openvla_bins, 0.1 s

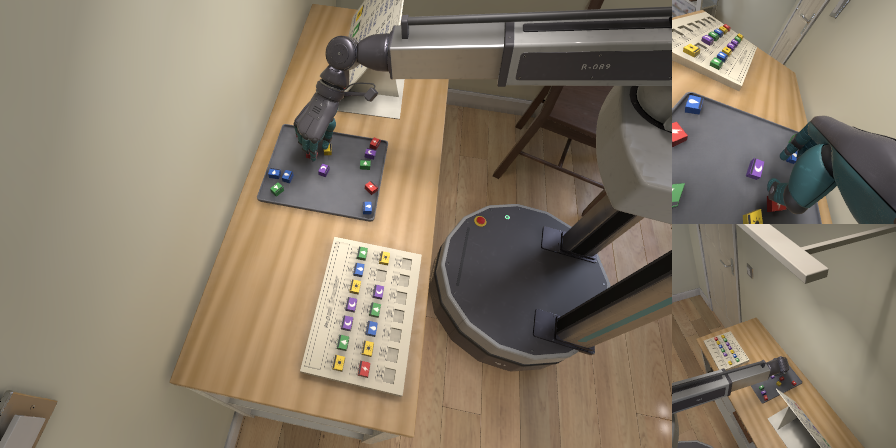R -41 -176 997, -2 49 87, -60 69 -40, 14, tips 15 25 122, 15 70 123, 6 37 87, -9 32 78, -19 32 71. Base. Camera 855, 1 -49 -87

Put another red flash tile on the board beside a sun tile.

125 124 132 128 122 115 38 128 128 128 128 128 128 128 128 128 128 128 128 128 128 128 128 128 128
